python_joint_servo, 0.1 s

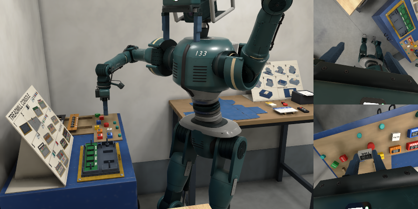R joints 100 110 -112 132 -101 83 -120, 247 -425 981, 1 -1 -100, 59 81 0, 35. L joints 156 30 -121 84 -37 105 -134, 379 172 1385, 0 0 -100, 0 -100 0, 110. Torso joints 474. Base. Camera 1129 798 1472, -68 -67 -30, -70 72 -2
right.servo_j([1.751, 1.915, -1.947, 2.312, -1.765, 1.455, -2.087])
right.gripper.move(0.035)
left.servo_j([2.729, 0.518, -2.112, 1.468, -0.643, 1.836, -2.345])
left.gripper.move(0.110)
torso.move(0.474)
base.move(0.000, 0.000, 0.000)

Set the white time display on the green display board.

right.servo_j([1.748, 1.706, -1.969, 2.294, -1.748, 1.402, -1.900])
right.gripper.move(0.031)
left.servo_j([2.729, 0.519, -2.112, 1.469, -0.642, 1.837, -2.345])
